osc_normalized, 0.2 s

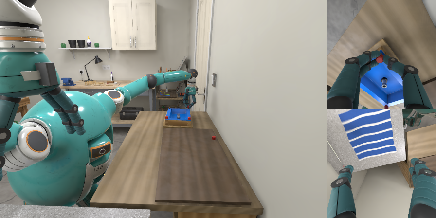R 300 -366 310, 0 0 -100, 0 100 0, 126, tips 0 -75 146, 12 74 147, -12 74 147. L 428 681 85, -6 4 -100, 83 -55 -7, 6, tips 0 11 144, 12 -11 146, -12 -13 145. Base. Camera 557 -568 454, -24 92 -30, 97 25 0

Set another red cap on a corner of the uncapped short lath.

[0.000, 0.000, 0.000, 0.000, 0.000, 0.000, -1.00, 0.000, 0.000, 0.000, 0.000, 0.000, 0.000, 0.000, 0.000, 0.000, 0.003, 0.002, -0.027, 0.000, 0.000, 0.000, 1.00, 0.000, 0.004, 0.006, 0.000, 0.000, 0.000, 0.000, 0.000, 0.000, 0.000, 0.000, 0.000]
